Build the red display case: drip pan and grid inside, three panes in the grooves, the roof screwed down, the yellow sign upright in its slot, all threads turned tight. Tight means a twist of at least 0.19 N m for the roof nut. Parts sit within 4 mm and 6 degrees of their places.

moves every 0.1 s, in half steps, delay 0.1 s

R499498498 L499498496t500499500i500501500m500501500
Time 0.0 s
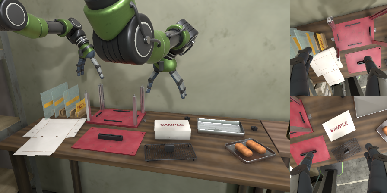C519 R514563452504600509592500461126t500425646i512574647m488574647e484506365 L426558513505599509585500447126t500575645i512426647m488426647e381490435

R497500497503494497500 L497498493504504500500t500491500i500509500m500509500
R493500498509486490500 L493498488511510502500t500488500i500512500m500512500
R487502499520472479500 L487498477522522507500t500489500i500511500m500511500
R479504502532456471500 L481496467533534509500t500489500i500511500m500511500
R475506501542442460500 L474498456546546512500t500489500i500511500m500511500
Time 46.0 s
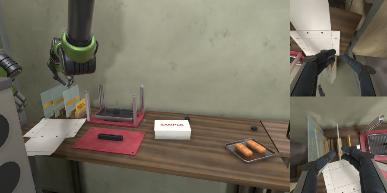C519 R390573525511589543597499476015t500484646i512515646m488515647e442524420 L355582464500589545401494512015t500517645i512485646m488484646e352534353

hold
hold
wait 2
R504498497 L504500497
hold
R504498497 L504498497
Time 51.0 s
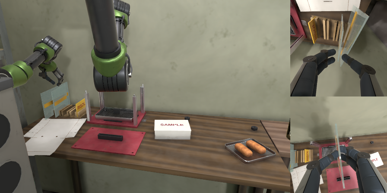C519 R466535509520587546596493471000t500494644i512508646m488508646e470536408 L375571527507589545401500515015t500517645i512485646m488484646e368542417

R600520470499502496500
R567528478t500528482m500473484
R536530487
R513522494
R502510498500500498500
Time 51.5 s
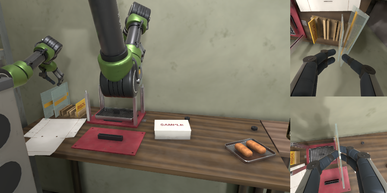C519 R486541504522586545595491470000t500494644i512508646m488508646e476538402 L375571527507589545401500515015t500517645i512485646m488484646e368542417

hold
hold
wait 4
R497498496
hold
hold
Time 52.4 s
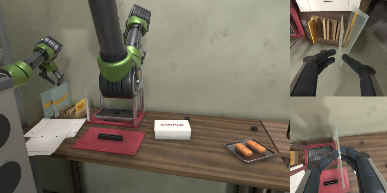C519 R486542504523586545595491470000t500494644i512508646m488508646e476539402 L375571527507589545401500515015t500517645i512485646m488484646e368542417

L499498496
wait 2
L500498498
R498500498502500498500
R498502500
R496506501501498496500
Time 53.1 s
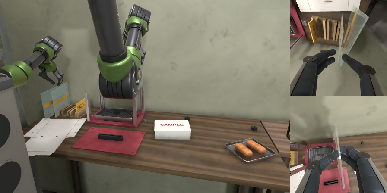C519 R486543504523586545595490470000t500494644i512508646m488508646e476539401 L375571527507589545401500515015t500517645i512485646m488484646e368542417

R498508500
R498510498
R499510496t500527483m500472483
R499508496498500500500
R499508496
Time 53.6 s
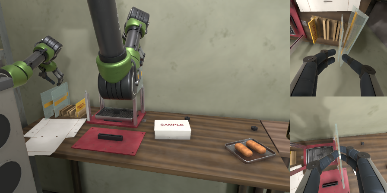C519 R485545504524586546595489471000t500494644i512508646m488508646e475539400 L375571527507589545401500515015t500517645i512485646m488484646e368542417

R500506500496500501500
R500506502496500501500
R501504504496500501500
R503504504496500501500
R503504504496500501500
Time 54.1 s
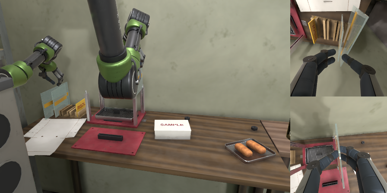C519 R485547505524587543595488471000t500494644i512508646m488508646e476539401 L375571527507589545401500515015t500517645i512485646m488484646e368542417

R500504502496500501500
R500502500
hold
R500498498
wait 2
R500512498
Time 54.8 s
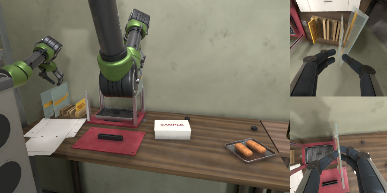C519 R486547505523588541595488472000t500494644i512508646m488508646e476538403 L375571527507589545401500515015t500517645i512485646m488484646e368542417

R500528498
R500552498
R500570498
R500582498
R499588496
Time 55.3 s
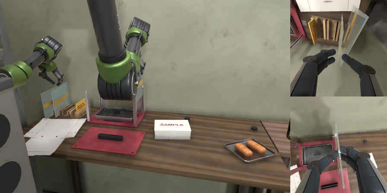C519 R486557506523588541595488472000t500494644i512508646m488508646e475539400 L375571527507589545401500515015t500517645i512485646m488484646e368542417

R500590498
R500588498
R500580498
R499568496
R499550496t500526484i500473484
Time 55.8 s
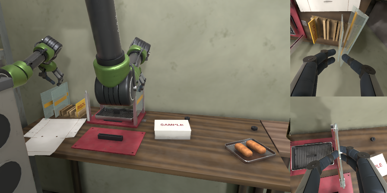C519 R486577506523588541595488472000t500494644i512508646m488508646e474541394 L375571527507589545401500515015t500517645i512485646m488484646e368542417

R500532498
R500514498
hold
hold
Rt500521489i500479489m500478488 L499510504
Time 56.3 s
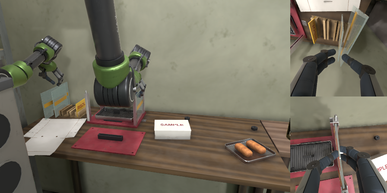C519 R486582506523588541595488472000t500494644i512508646m488508646e474542393 L375571527507589545401500515015t500517645i512485646m488484646e368542417

Rt500507497i500493497m500492497 L500524510
Rt500499500i500501500m500501500 L501534516500498498500
Rt500498500i500502500m500502500 L502540520
Rt500497500i500503500m500503500 L501538518
Rt500496500i500504500m500504500 L501534516500500500500t500496500i500504500m500504500
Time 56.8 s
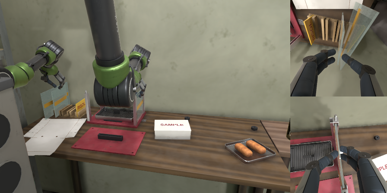C519 R486582506523588541595488472003t500491645i512511646m488510647e474542393 L375579531507589545401501514015t500517645i512485646m488484646e369542420

Rt500494500i500505500m500505500 L502520510i500505500m500505500
Ri500503500 L501510504t500495500
Lt500495500i500505500m500505500
L500500498t500495500i500505500m500505500
L500500498t500495500i500505500m500505500
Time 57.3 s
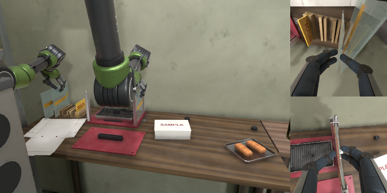C519 R486582506523588541595488472013t500485645i512515646m488515647e474542393 L375582532507589545401500514004t500511645i512490647m488490647e369541421

Lt500501500i500505500m500505500
Rt500499500 Lt500489494i500509496m500509496
Lt500477486i500518490m500517490
Lt500467478i500524486m500523486
L500496500t500469479i500523486
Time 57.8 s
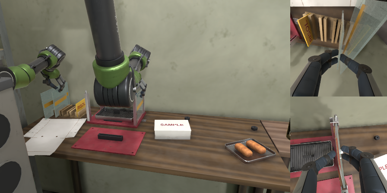C519 R486582506523588541595488472014t500484645i512515646m488515647e474542393 L375582532507589545401500514000t500509644i512493646m488493646e369541421

R497486492 L500484498t500470480
R493470485t500495500i500505500m500505499 L500468498t500471481m500523487
R489444473t500490500i500510500m500510499 L500440498i500524486
R490424467498504500500i500510500m500509500 L504418497500502500500
R513420479495518505500 L525406492501508496500
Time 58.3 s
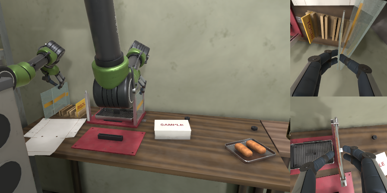C519 R484576503523588541595488472025t500478645i512520646m488520646e474542392 L375575532507589545401501514000t500508644i512493646m488493646e369541421

R540430497492532510500 L552406483503514491500
R563444511490542512500 L573408479502514489500
R570454516490544514500m500501500 L583408477503512491500
R571460514490544514500 L587408476503510493500
R571466510490544514500 L589408474501508496500
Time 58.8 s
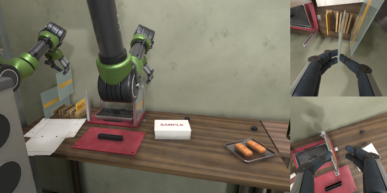C519 R496562503525593528584493446034t500474645i512525646m488525647e477539400 L390553528516587546403506524000t500508644i512493646m488493646e373540424

R570474504492544514500 L591412474501506496500
R569482502492546514500 L597420473501506496500
R569492500492546514500 L604436469501506496500
R569500500494544513500 L610452468499506496500
R569510498494544513500 L606476469499504496500
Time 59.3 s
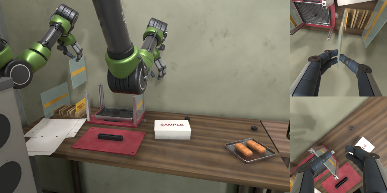C519 R510559504522596514564497423034t500474645i512525646m488525647e482536406 L410538523520587546404508528000t500508644i512493646m488493646e380537429

R569520498494544513500 L593498473499504496500
R569530498496544513500 L562520481
R569542498496544513500 L531526490
R571554498498546513500 L507522495
R571564500498546513500 L500510498
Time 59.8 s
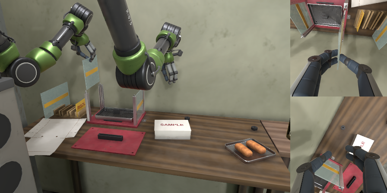C519 R527567504514599503532499405034t500474645i512525646m488525647e489533409 L425540519523586545405510529000t500508644i512493646m488493646e387535429

R571578500498546513500
R573590501500544512500
R573600501500544512500
R569606500502542512500
R555606500502534510500 Lt500472482
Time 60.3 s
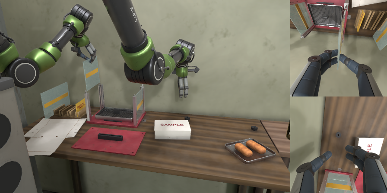C519 R543587504503600499498499400034t500474645i512525646m488525647e496529413 L426540519523586545405510530000t500508644i512493646m488493646e387535429

R538600499501524508500
R520580498503514504500
R508556499
R500530498
L497498496
